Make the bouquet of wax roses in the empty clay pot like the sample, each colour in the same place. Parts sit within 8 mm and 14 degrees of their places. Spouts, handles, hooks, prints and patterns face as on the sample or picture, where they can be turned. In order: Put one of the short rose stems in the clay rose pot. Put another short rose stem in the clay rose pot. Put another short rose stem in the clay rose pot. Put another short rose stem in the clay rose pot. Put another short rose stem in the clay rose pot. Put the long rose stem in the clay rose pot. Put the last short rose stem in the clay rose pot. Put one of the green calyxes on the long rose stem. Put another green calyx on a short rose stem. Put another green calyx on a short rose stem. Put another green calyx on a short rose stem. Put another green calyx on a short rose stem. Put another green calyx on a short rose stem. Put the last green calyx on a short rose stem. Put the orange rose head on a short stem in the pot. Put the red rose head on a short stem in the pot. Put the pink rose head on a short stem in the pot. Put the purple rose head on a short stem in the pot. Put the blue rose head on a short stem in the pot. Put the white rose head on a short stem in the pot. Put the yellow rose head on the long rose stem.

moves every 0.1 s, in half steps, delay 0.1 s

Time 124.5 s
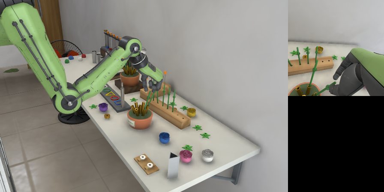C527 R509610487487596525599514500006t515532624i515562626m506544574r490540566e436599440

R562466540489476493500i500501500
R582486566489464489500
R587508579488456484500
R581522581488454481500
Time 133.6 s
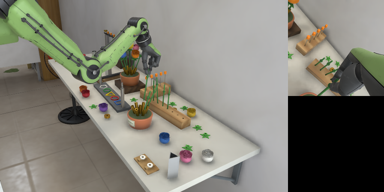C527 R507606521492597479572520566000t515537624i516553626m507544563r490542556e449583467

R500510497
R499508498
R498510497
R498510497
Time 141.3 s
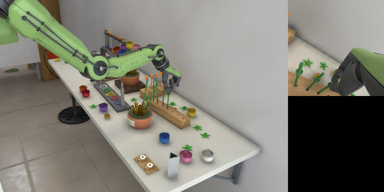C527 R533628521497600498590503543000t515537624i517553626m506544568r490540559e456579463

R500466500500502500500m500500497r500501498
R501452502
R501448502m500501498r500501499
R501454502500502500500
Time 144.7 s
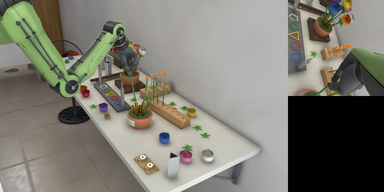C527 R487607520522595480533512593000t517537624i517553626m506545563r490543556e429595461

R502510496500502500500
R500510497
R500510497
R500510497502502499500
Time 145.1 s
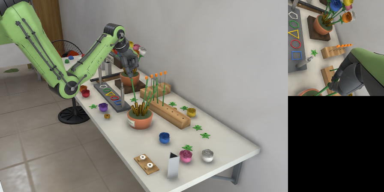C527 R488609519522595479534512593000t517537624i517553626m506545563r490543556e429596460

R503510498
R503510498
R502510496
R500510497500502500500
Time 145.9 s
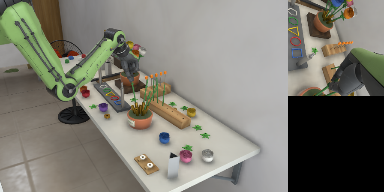C527 R488614518522595479536512592000t517537624i517553626m506545563r490543556e428597457

R503510498
R502510496
R500510497
R502506499500500500500
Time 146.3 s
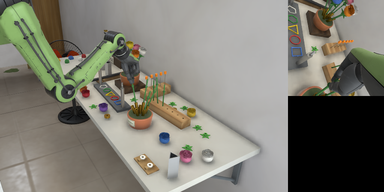C527 R489616517522595479537511592000t517538624i517553626m506545563r490543556e427597456

hold
R500500500
hold
Rt501508497i501492497
Rt500503499i500497499
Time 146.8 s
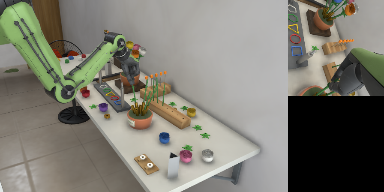C527 R489616517522595479537511592000t517538624i517553626m506545563r490543556e427597456

Rt500499500i500501500
Rt500498500i500502500
Rt500497500i500503500
Rt500496500i500504500
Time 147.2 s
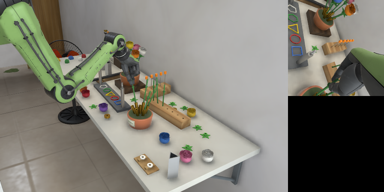C527 R489616517522595479537511592000t517536624i517555626m506545563r490543556e427597456

Rt499495500i499506500m500498504r500498504
Rt499498500m500499504r500497506
Rm500500506r500498508
Ri499501500m500500503
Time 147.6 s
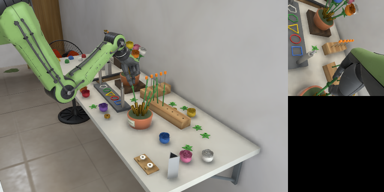C527 R489616517522595479537511592006t516531624i516561626m506544566r490540560e427597456

Rm500498505r500500504
Rm500499505
Rm500500505r500500502
Rm500500502
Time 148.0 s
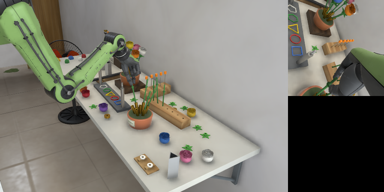C527 R489616517522595479537511592005t516532624i515561626m506543573r490540565e427597456

Rm500500501
R500496500
R496480505500498500500
R494460512500496503500t500498500i500502499
R505446519501504504500
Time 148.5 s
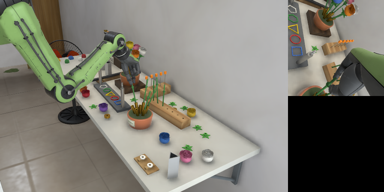C527 R489615517522595480537511592005t516532624i515561626m506543574r490540566e427597456

R523442523505514506500i500502500
R560454524511532507500
R594472523516548508500
R612504520519554508500
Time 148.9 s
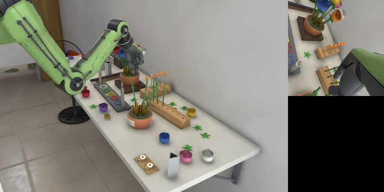C527 R497603523515597482551508586008t515530624i516563625m506543574r490540566e440590464

R615530514521552507500
R603542511521548507500
R589538510521544507500
R563530506516534505500
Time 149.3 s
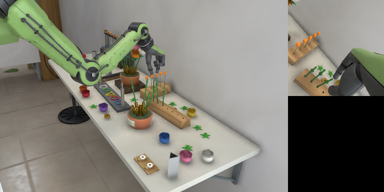C527 R517608526504599491576503565008t515530624i516563626m506543574r490540566e449584465

R542522502512522503500
R520512500508512501500
hold
R500500500
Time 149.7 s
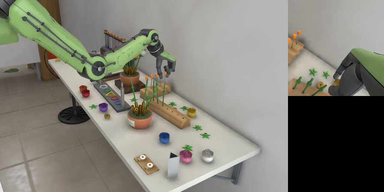C527 R527613528500600500587500550008t515530624i516563626m506543574r490540566e454580465

hold
hold
R502518503497498502500
R505536506496498505500
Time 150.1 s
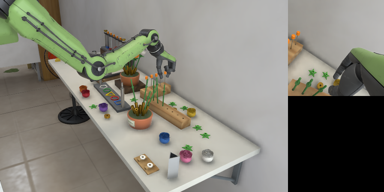C527 R527613528500600500587500550008t515530624i516563626m506543574r490540566e454580465

R505546506496498505500
R504550505
R501544502
R499532498500498500500
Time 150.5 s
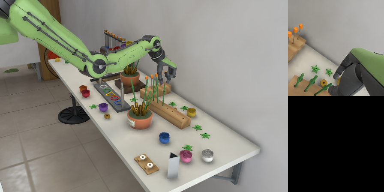C527 R528623529497600497586504551008t515530624i516563626m506543574r490540566e455579467

R499524498
R499520498
hold
R500504500
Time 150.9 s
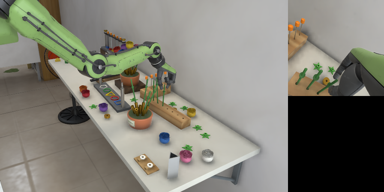C527 R528628529497600497586504551008t515530624i516563626m506543574r490540566e454579467

hold
Rt499504500i500495500
hold
Rt499504500i500494500
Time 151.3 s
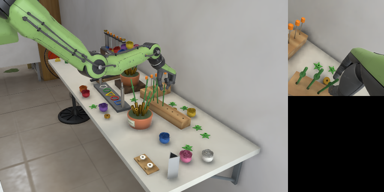C527 R528628529497600497586504551006t515532624i516561626m506543574r490540566e454579467

Rt500504500i500494500
Ri501494500
Rt501504500i501494499
Rt500504500i501495499
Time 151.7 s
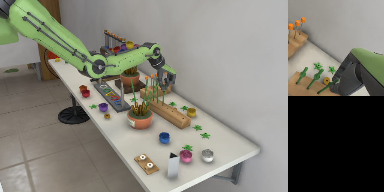C527 R528628529497600497586504551000t515536624i516554626m506543574r490540566e454579467

Rt501503499
Rt501507497i501492497m500500498r500500498
Rt501511496i502488495m500500497r500500497
Rm500500497
Rm500500497r500500497
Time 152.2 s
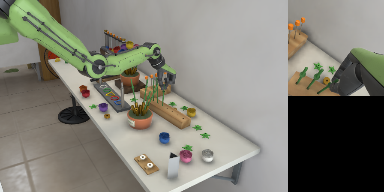C527 R528628529497600497586504551000t515536624i517552625m506543572r490540564e454579467

Rm500500497r500500497
Rm500500497
Rm500500497r500500497
R500490500
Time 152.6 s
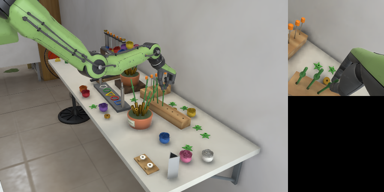C527 R528628529497600497586504551000t515537624i517552625m506543568r490540561e454579467

R500474500t502511496m500500497r500501497
R501458502500502500500
R501448502
R501450502m500501498r500501498
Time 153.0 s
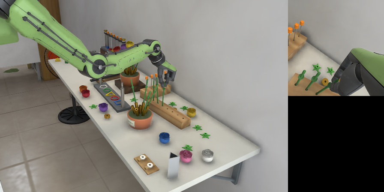C527 R528623529497600497586504551000t515537624i517552625m506543565r490541558e455579467

R501458502
R501472502
hold
hold
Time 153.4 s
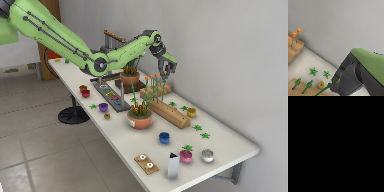C527 R528614529497600497586504550000t515537624i517552625m506544564r490542556e456577468

hold
R495478496502500496500
R489454489504500492500
R476432476508498484500
